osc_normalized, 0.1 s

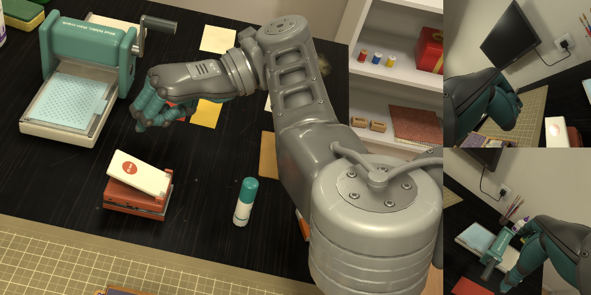R 613 -121 1041, 0 1 -100, 100 5 1, 96, tips 15 -12 123, 21 106 124, 4 106 125, -13 107 122. L 555 171 934, 42 24 -87, -77 -42 -49, 0, tips 21 -44 80, 17 -48 124, 6 -43 75, -10 -40 66. Camera 437 727 1469, 1 -72 -70, -98 -16 15

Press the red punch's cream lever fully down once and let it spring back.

[0.000, 0.000, 0.000, 0.000, 0.000, 0.000, -1.00, 0.000, 0.000, 0.000, 0.000, 0.000, 0.000, 0.000, 0.000, 0.000, 0.000, 0.000, 0.000, 0.017, -0.027, -0.099, 0.024, -0.050, 0.024, 1.00, 0.000, 0.000, 0.000, 0.000, 0.000, 0.000, 0.000, 0.000, 0.000, 0.000, 0.000, 0.000]
